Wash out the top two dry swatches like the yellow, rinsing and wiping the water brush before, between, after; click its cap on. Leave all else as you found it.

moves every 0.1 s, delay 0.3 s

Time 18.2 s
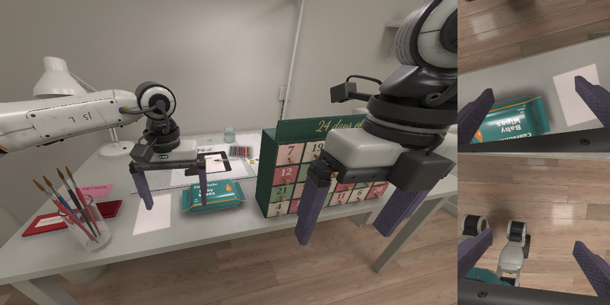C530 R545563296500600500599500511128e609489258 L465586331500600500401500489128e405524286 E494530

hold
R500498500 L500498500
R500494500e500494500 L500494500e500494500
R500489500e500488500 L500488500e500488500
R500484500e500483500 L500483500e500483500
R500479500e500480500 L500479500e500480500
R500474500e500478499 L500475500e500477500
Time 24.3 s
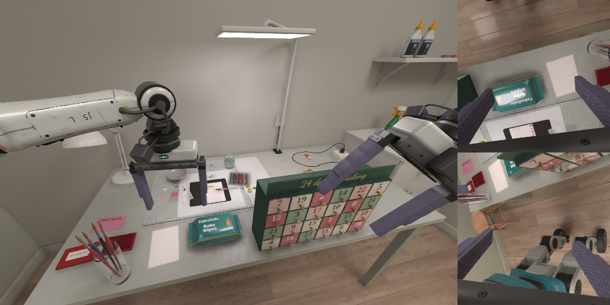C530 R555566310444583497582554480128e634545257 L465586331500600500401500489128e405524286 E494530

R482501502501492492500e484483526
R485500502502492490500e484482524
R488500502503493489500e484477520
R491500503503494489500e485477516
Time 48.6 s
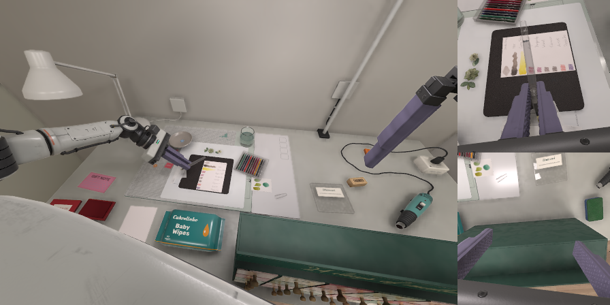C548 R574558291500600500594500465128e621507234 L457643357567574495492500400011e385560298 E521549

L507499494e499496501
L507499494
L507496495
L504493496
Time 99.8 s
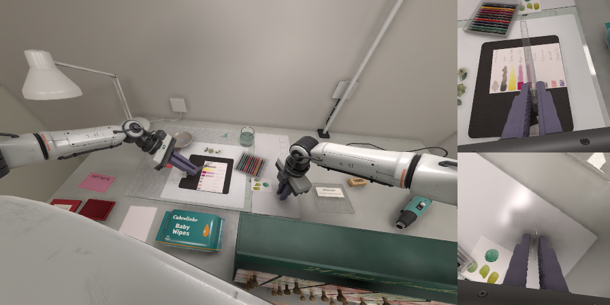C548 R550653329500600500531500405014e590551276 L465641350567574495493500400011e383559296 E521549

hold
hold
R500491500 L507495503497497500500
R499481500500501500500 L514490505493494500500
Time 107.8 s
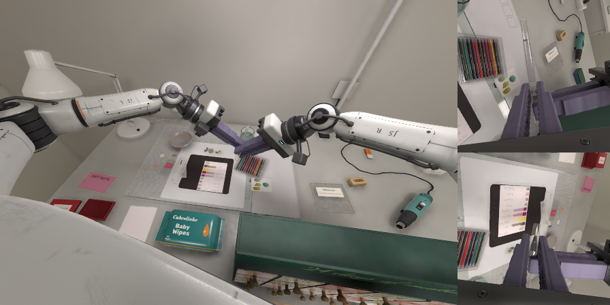C548 R506606344431569522431429509014e598541272 L510605351577563489559424473011e399554312 E521549

L499502502500499500500
hold
hold
hold
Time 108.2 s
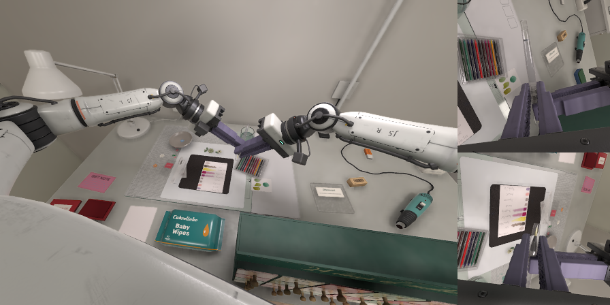C548 R506606344431569522431429509014e598541272 L510605351577564490559424472011e399554312 E521549

hold
hold
hold
hold
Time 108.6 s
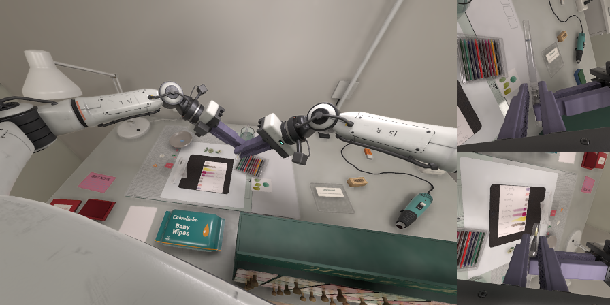C548 R506606344431569522431428509014e598541272 L510605351577563490559424473016e399554312 E521549

hold
L499500501500500500494
hold
L500500501500499501494
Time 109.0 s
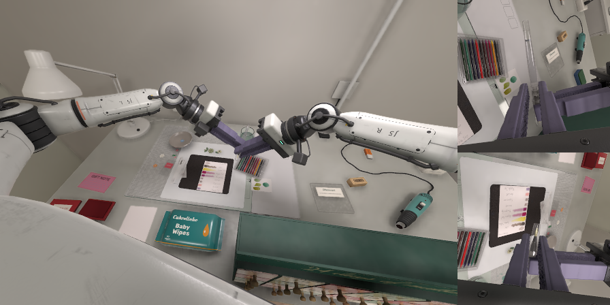C548 R506606344431569522431428509014e598541272 L510605351577563490559424473016e399554312 E521549

hold
L499501501500500500496
hold
hold
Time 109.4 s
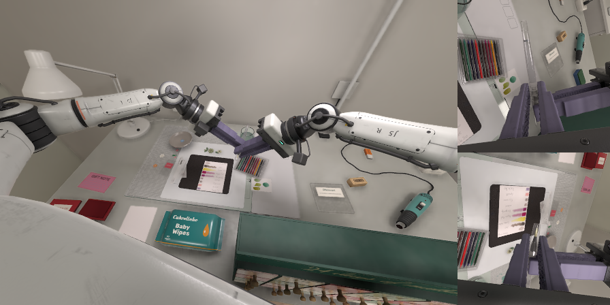C548 R506606344431569522431428508014e598541272 L510605351577564490559424473011e399554312 E521549

hold
hold
hold
hold
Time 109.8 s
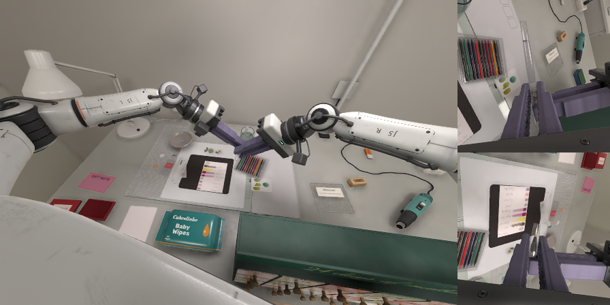C548 R506606344431569522431428508014e598541272 L510605351577563490559424473011e399554312 E521549

hold
R500500496501500500490 L500501505
R498500492 L501500509
R497500489 L501499512
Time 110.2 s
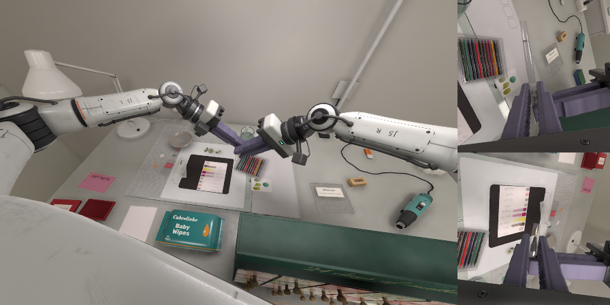C548 R506606344431569522431428508014e598541272 L510605351577563490559424473011e399554312 E521549

R496501487 L501499513
R496501490 L499500511
R497500494 L497501507
R498500499498498500500 L496501502
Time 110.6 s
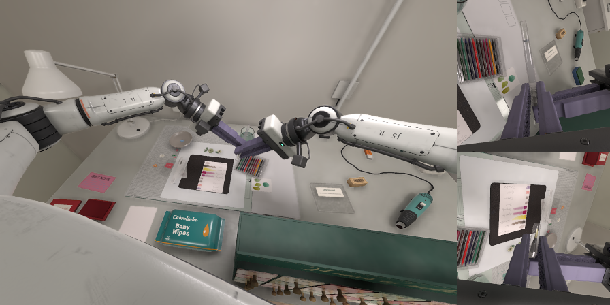C548 R506606344432569525431428509013e599540271 L511605351576563487558424473011e401554313 E521549

R503498508 L498502492
R504498510 L499502490
R505498513 L499503487
R506497516 L498503484
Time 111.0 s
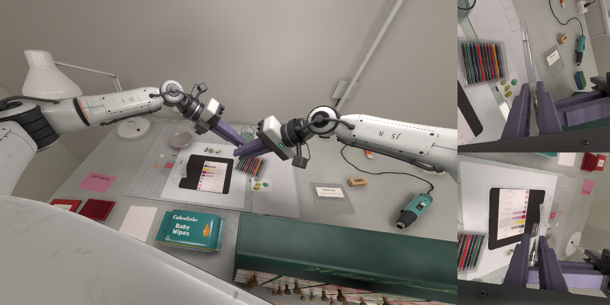C548 R505606342431569521431428508013e598541272 L510605353577563492559424473011e399554313 E521549

R508496518 L498504481
R509496522 L499504478
R511496525 L499506475
R512495528 L499506472
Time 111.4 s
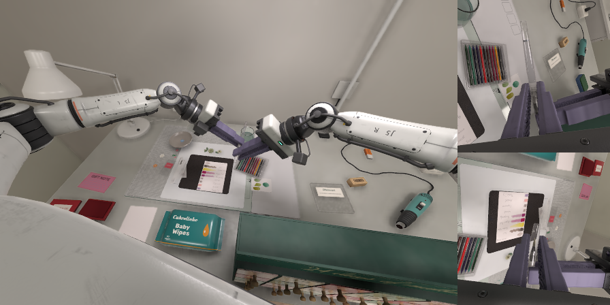C548 R504606342430570517431428508013e597542273 L509604353577563495560425472011e397553311 E521549

R513496528 L498506472
R511497523 L497505477
R514497525 L498505474
hold
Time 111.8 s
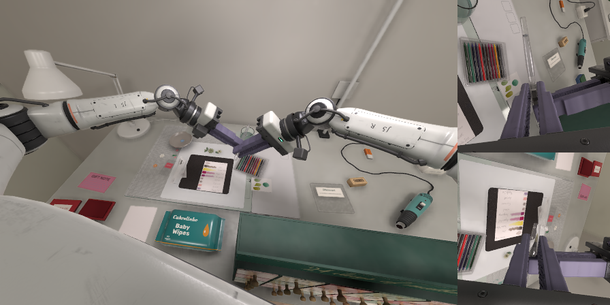C548 R505606344430569517431428507013e595543274 L509605351578563496560425472011e396553310 E521549

L499506474
hold
hold
R514497522 L500505478
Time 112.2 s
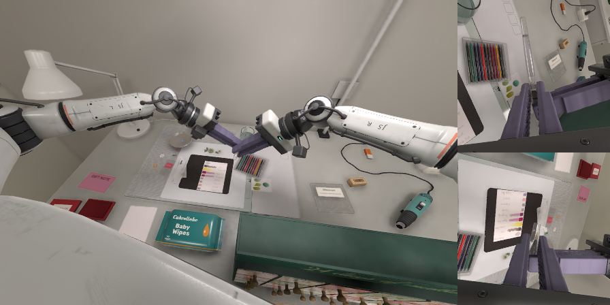C548 R504606344429569514431428507013e594544274 L508605351578563498560425473010e394553309 E521549

R513498517 L502504482
R511498512 L503503488
R508499506 L502502494
R504500501 L502501500
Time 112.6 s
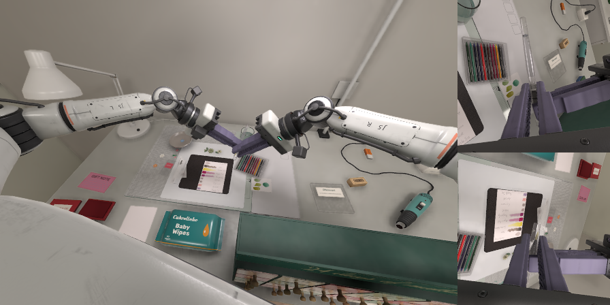C548 R504606344429569515431428507013e594543274 L508605351578563498560425472010e395553310 E521549

R502500495 L502500506
R500501491 L502499510
R497502487 L501499514
R496502486 L500499515
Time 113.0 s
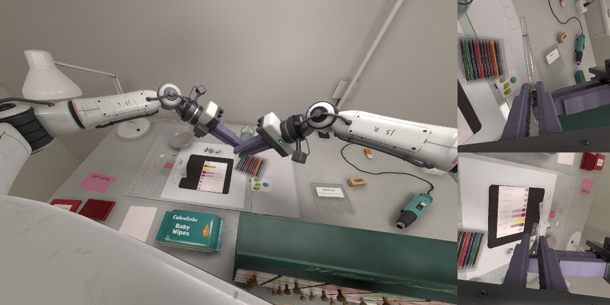C548 R505606344431569521431428509013e597542272 L510605351577563491559424473010e398554312 E521549

R501500497
hold
L500499499
hold
